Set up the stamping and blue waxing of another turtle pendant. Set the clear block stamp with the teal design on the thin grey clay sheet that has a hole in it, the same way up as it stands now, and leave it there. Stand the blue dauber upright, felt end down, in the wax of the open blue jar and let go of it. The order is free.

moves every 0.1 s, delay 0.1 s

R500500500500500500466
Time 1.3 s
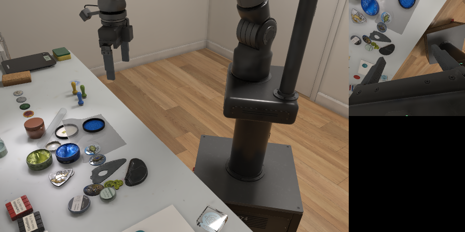C535 R462595444500600499519501598110e539504501

R504502495
R510505487
R517508477500502500500
R523512469500503500500
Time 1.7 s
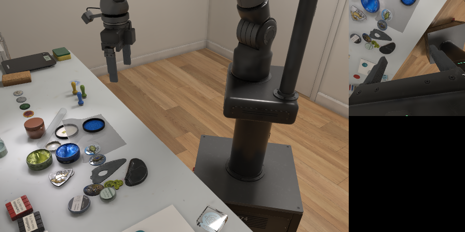C535 R466597439500600499520501598092e539504499

R528514463500504500500
R529516460500506500500
R530516459500506500500
R531516458500506500500
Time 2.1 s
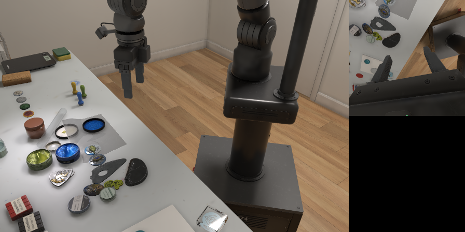C535 R478603423500600500527500596076e541507492

R531516458500506500500
R531516458500507500500
R530516459500507500500
R531516459500506500500
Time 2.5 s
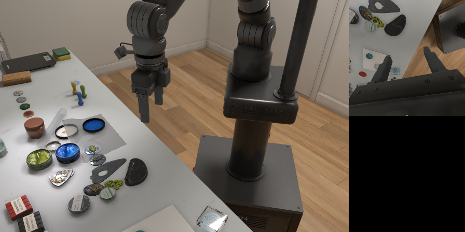C535 R491610405500600500536500593076e543511481

R530517458500506500500
R531516458499507500500
R530516459499507500500
R531516459500506500500
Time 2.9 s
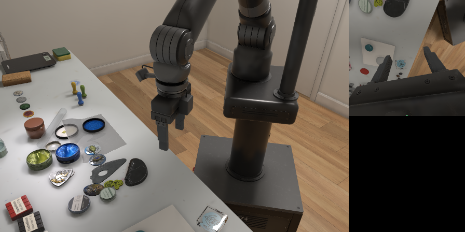C535 R503617388500600500545500589076e546518470

R531517458500506500500
R531516458500506501500
R529518459499506501500
R528522461499506500500
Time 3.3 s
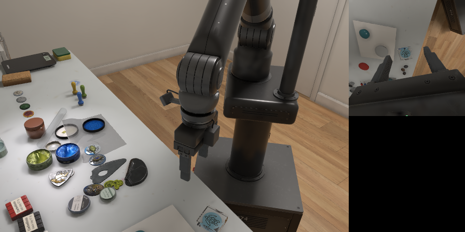C535 R516624370500600500553500585076e550527457

R522528469500506500500
R515533480500504500500
R508533490
R503527496
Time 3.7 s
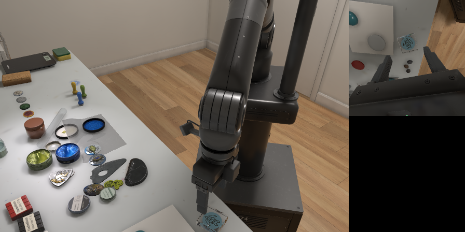C535 R523637361500600501558500582076e552538448

R501517499
hold
hold
hold
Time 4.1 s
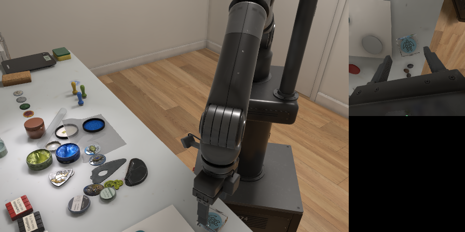C535 R523642360500600500558500582076e552540447

hold
R501508502
R503516504
R503523503
R502523502
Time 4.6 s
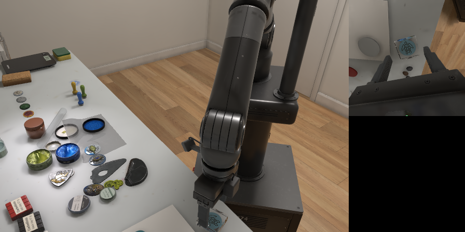C535 R524647361500600500558500582076e552541446

R500521501
R500514500
R500507500
hold
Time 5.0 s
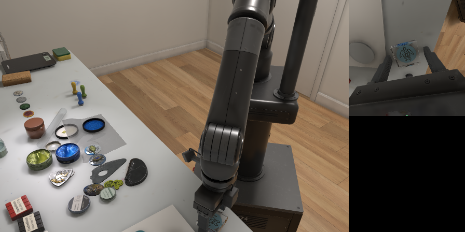C535 R524654361500600500558500582076e551544444

hold
hold
R500500500500500500460
R500500500500500500460
R500500500500500500460
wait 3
R500500500500500500460
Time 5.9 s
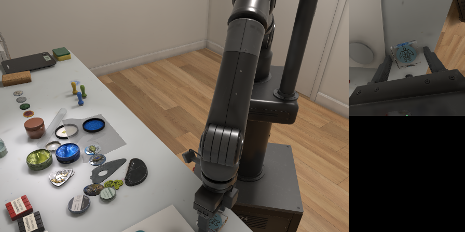C535 R524654361500600500558500582067e551544444

R500500500500500500460
R500500500500500500490
R500500500500500500490
R500494500500500500490
R500484500
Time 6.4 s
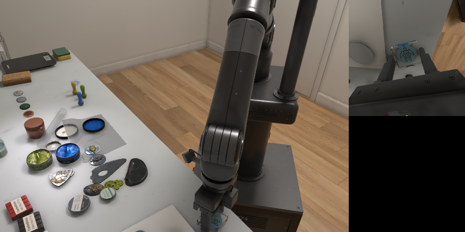C535 R524654361500600500558500582055e551544444

R495473503
R488466508500501500500
R476468515500502500500
R465478522500504500500
